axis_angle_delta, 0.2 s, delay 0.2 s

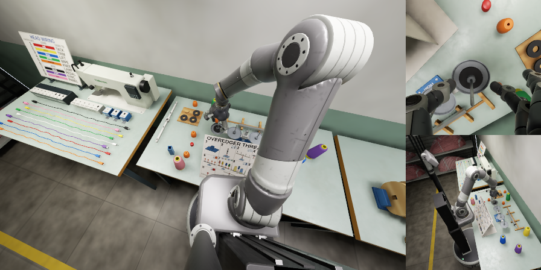R 508 111 874, 4 1 -100, 80 60 3, 65, tips 0 -46 176, 30 99 174, 0 43 178, -30 101 173. Base. Camera 7 162 1568, 51 4 -86, 9 -100 0

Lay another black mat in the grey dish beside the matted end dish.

position: 2.5 8.0 2.0; rotation: -0.08 0.62 -0.78 0.9; gripper: 8.9; thumb: 0.0 -1.2 0.0; index: 0.0 2.3 -1.4; middle: 0.0 1.2 0.0; ring: 0.0 2.3 -1.5
base: 0.0 0.0 0.0
